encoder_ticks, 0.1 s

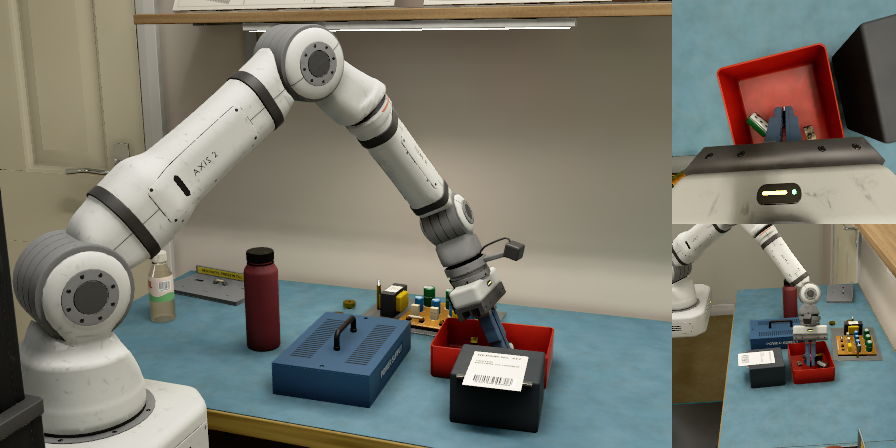R joints 33 48 92 -40 35 -85, 549 -416 33, -4 -42 -91, -100 9 0, 4. Torso joints 479. Base. Camera -681 -627 546, 90 36 -24, 37 -93 -2
2423,2590,3089,1588,2450,1079,4,479,0,0,2048

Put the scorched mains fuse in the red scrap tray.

2422,2601,3090,1577,2441,1094,19,479,0,0,2048
